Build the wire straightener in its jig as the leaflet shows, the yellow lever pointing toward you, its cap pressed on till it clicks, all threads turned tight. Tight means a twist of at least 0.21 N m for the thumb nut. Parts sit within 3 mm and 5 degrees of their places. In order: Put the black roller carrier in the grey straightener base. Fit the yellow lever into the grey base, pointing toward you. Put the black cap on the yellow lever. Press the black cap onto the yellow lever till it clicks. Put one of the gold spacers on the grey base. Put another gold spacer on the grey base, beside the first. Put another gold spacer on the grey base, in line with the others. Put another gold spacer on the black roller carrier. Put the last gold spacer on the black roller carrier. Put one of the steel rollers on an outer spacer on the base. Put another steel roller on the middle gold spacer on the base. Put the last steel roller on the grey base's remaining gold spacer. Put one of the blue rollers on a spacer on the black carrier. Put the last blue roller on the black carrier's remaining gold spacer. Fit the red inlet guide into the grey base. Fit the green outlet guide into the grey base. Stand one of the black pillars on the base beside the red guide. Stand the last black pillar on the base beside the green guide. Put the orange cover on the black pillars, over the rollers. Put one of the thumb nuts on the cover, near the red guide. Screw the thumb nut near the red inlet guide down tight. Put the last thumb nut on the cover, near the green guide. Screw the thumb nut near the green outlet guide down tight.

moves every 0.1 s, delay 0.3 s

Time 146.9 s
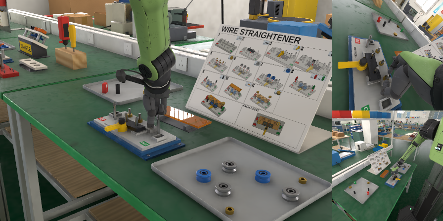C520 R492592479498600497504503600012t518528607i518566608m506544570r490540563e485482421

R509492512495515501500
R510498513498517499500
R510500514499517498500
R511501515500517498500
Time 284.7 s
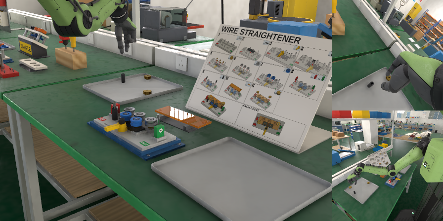C520 R463568608500600500536500593011t516528624i515565626m506544574r490540566e437529515

R500520500e500521500
R500520500e500521500
R500519500e500521500
R500516500e500521501
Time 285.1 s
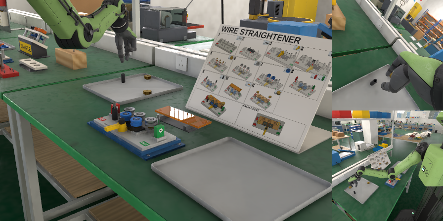C520 R463577608500600500536500593011t516528624i515565626m506544574r490540566e437538514

R500510500e500516501
hold
hold
hold
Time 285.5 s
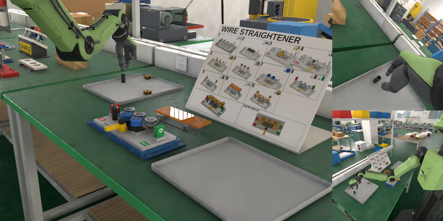C520 R463585608500600500536500593011t516528624i515565626m506544574r490540566e437547515

hold
R494509506500498500500t500498500i500502500
R490515511500496500500t500497500i500503500
R491518509
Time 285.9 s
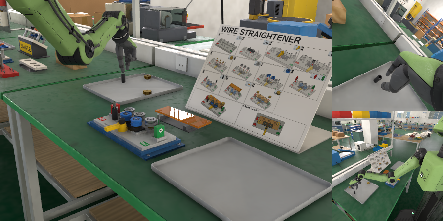C520 R463586608500600500536500593011t516528624i515565626m506544574r490540566e437549515

R497516503
R500510500
hold
R500500500
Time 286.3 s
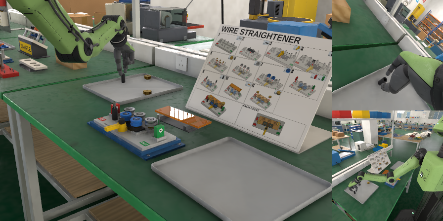C520 R461591611500600500533500594015t515526625i515568626m506544574r490540566e436547517

hold
Rt500505500i500495500
Rt500506500i500494500
Rt499506500i500493500
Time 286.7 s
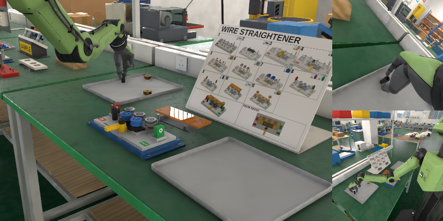C520 R461593611500600500533500594016t515525625i515568626m506544574r490540566e435548517

Rt500505500i501493500
Rt500505500i501493500
Rt500501500i500496500
Rt500505498i500494497
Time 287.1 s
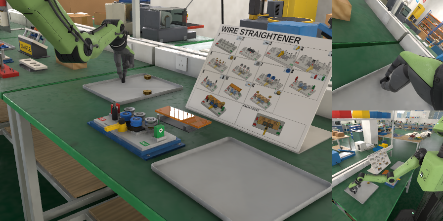C520 R461593611500600500533500594007t515531625i515562626m506544574r490540566e435548517

Rt501509497i502490496m500500497r500500497
Rt501513496i502489496
Rm500500497r500500497
Ri501489496m500500497r500500497
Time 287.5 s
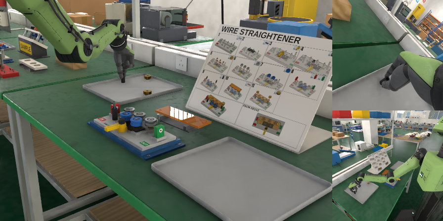C520 R461593611500600500533500594005t515532625i516559627m506544574r490540566e435548517

Rm500500497
Rt502512496m500500497r500500497
R500498500
R500487500m500500497r500501497
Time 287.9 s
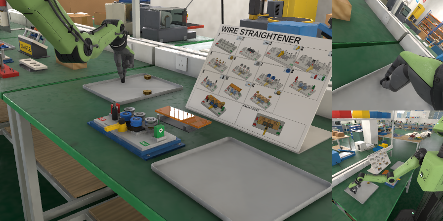C520 R461593611500600500533500594003t515533624i516558626m506544570r490540562e436548517

R500473500
R500459500
R500452500t502511497m500500497r500501499
R500452500
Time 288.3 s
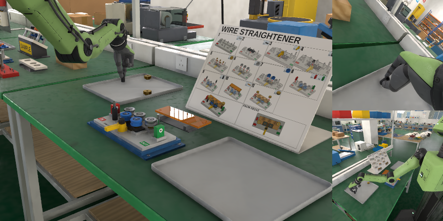C520 R461591611500600500533500594003t515533624i516558625m506544567r490541559e436548517

R499458500
R499468500t501512496m500501499r500501499
R500478500
R500489500
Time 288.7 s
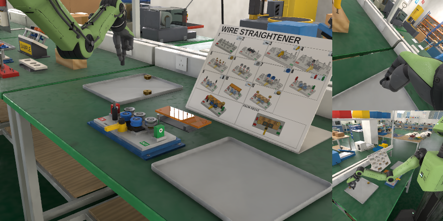C520 R461573611500600500533500594003t515533624i516558625m506544564r490542557e437545519

hold
hold
hold
B497500493
